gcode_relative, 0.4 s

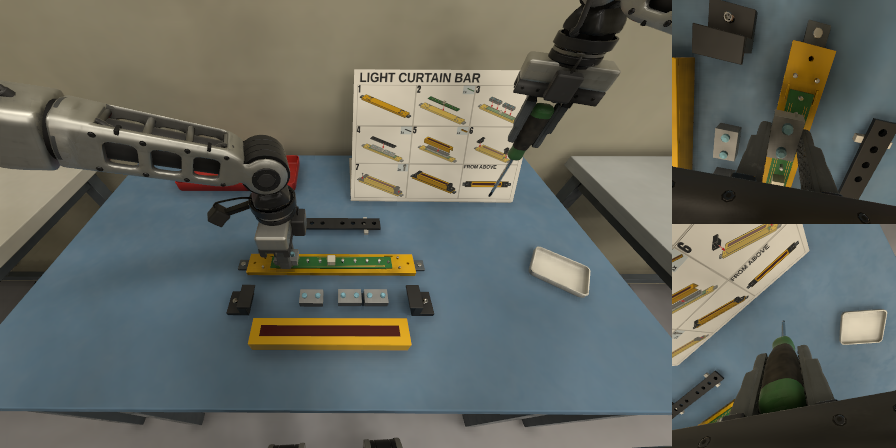R 526 -361 227, 0 0 -100, -48 -88 0, 29. L 406 80 57, 0 0 -100, 100 -4 0, 27. Base. Head -2 49. Camera 119 -4 471, 66 -3 -75, -4 -100 0

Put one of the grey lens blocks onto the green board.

T1 G91 G1 X0.0 Y0.0 Z0.0 A0.0 B0.0 C0.0 S19.2
T2 G91 G1 X8.0 Y-0.7 Z-11.6 A0.0 B0.0 C0.0 S0.0
